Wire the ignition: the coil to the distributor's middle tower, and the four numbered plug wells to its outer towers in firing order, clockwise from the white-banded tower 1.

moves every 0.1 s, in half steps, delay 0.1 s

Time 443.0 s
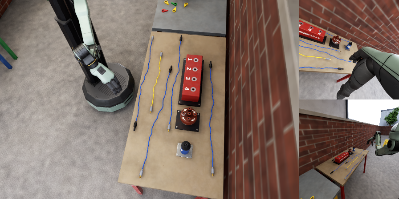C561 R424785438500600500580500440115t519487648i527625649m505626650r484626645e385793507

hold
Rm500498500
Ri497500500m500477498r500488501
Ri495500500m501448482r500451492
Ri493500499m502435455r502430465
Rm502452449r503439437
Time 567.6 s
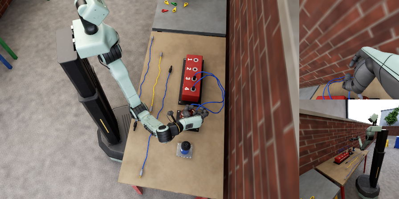C561 R547784395530535589595495470015t523533629i523580631m508552590r487548579e464821409

B500500501
B498500505
B494500512
R500500500500498500500 B490500520
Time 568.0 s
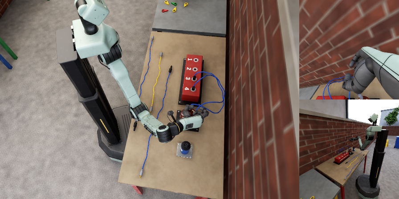C561 R547784395529535589595495471015t523533629i523580631m508552590r487548579e464821409

R498498502 B487500528
B484499535
B481499541
B478499545
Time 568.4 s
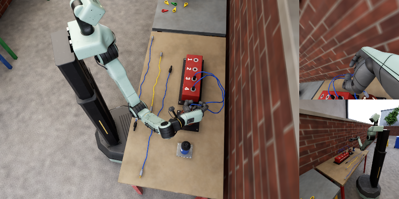C561 R547784406521535591598495480015t523533629i523580631m508552590r487548579e463821412

R498500500 B475499550
B473499556
B471498560
R500500502 B470498563
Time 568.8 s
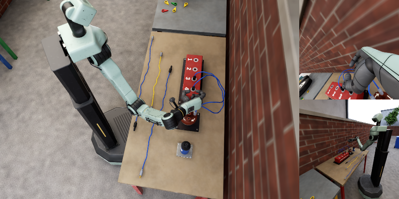C561 R543784424507535593600495495015t523533629i523580631m508552590r487548579e459821417

B469498565
B469498565
B468498566
B468498566
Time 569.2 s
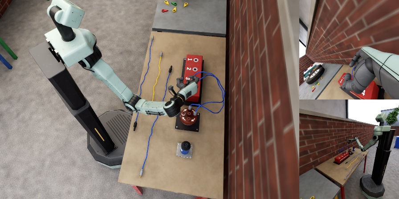C561 R535784447488535593599495515015t523533629i523580631m508552590r487548579e454821424

B469498565
B470498563
B471498559
B473498555
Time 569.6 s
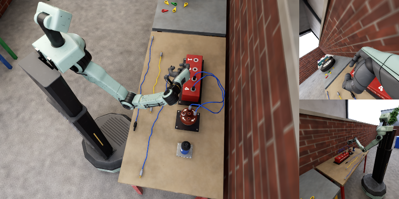C561 R523784466472535589595495532015t523533629i523580631m508552590r487548579e447821429

B476498551
B478499545
R502500500 B480499539
B484499534
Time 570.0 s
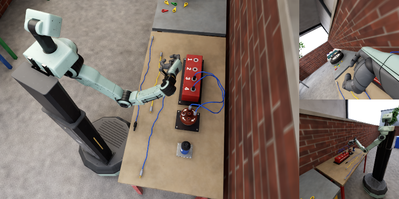C561 R510784481457535583588494548015t523533629i523580631m508552590r487548579e441821432

B487499528
B490499521
B494499514
R502500498
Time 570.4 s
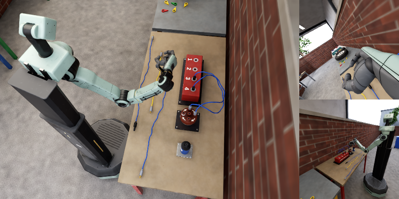C561 R500784489449535578583495556015t523533629i523580631m508552590r487548579e438821433

hold
hold
hold
hold
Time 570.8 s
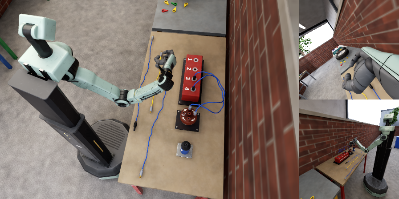C561 R500784490448535578582495557015t523533629i523580631m508552590r487548579e437821433

hold
hold
R502508512498502500500 B500500500
R501520522492502499500
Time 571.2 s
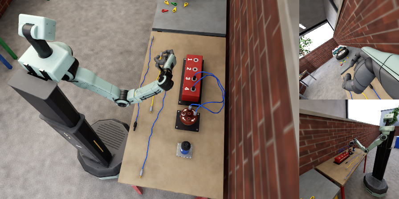C561 R500784490448535578582495557015t523533629i523580631m508552590r487548579e438821433

R498538527481506497500
R496556529473510494500
R494568527469510494500
R491576524467510495500
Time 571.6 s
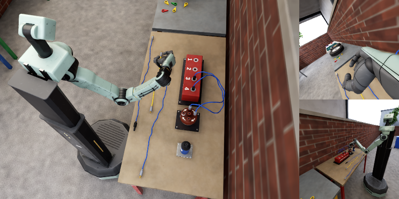C561 R500794496453548574585501553015t523533629i523580631m508552590r487548579e435823437

R488580516465512493500
R483580511465512493500
R481578505465512493500
R478578499465512493500
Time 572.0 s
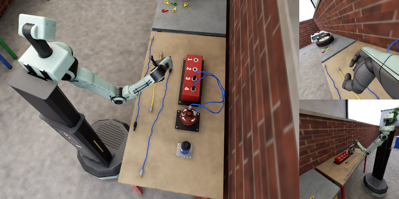C561 R497813498462568563589510544015t523533629i523580631m508552590r487548579e428828442

R477576493465512493500
R474574488465512495500
R471570482465512495500
R468566478463510493500
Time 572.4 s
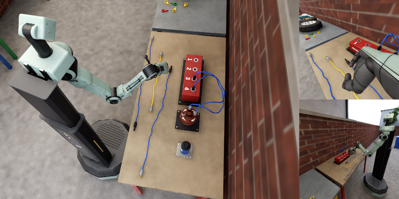C561 R493828496470582548593515533015t523533629i523580631m508552590r487548579e418834446

R468560472463510493500
R467556467465512495500
R464552463465512495500
R464548459465510495500
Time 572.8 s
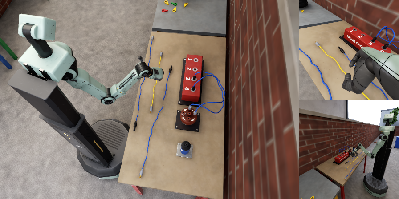C561 R485844488478595524597518518015t523533629i523580631m508552590r487548579e406839448

R463542455465512493500
R463536453465512493500
R462530451463510495500
R462526447463510495500
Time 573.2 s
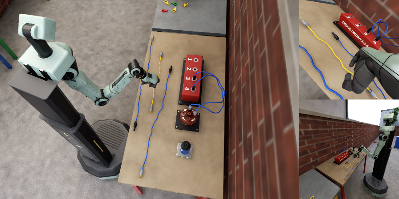C561 R478852478483599503598517506015t523533629i523580631m508552590r487548579e394843448

R462520445465512495500
R464514445465512495500
R464508445465512495500
R466504444465512495500
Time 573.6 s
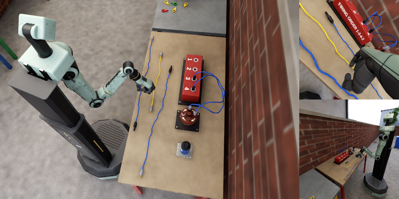C561 R469857463487596475599512492015t523533629i523580631m508552590r487548579e384845445

R466500444465512495500
R467498444463512495500
R470496446463512495500
R472496450465510495500
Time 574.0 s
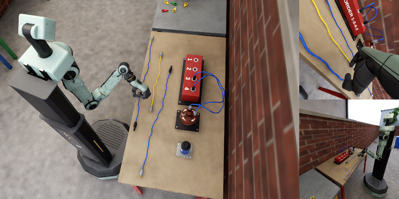C561 R462856449487587452598504480015t523533629i523580631m508552590r487548579e375846442

R477500455469510496500
R484506462473508496500
R496516470484504498500
R503522481
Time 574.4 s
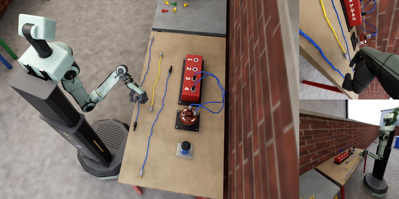C561 R457856439486575435597495474015t523533629i523580631m508552590r487548579e369846438

R502516490
R501508496
hold
hold
